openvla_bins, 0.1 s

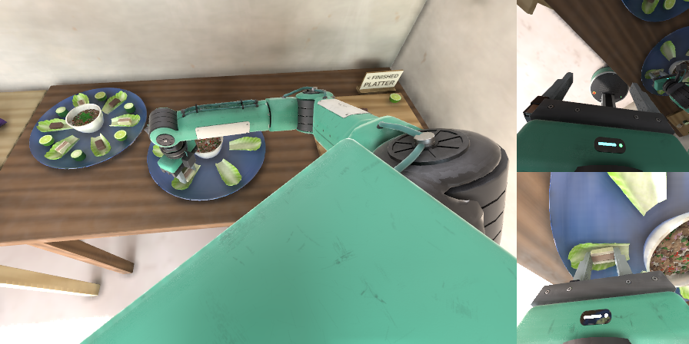R -224 4 727, -1 53 85, 42 -77 48, 41. L -512 -36 365, 0 53 85, 76 -55 34, 110. Head -40 58. Camera 643, 0 -53 -85

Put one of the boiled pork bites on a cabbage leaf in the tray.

128 128 128 128 128 128 129 128 128 128 128 128 128 255 128 128
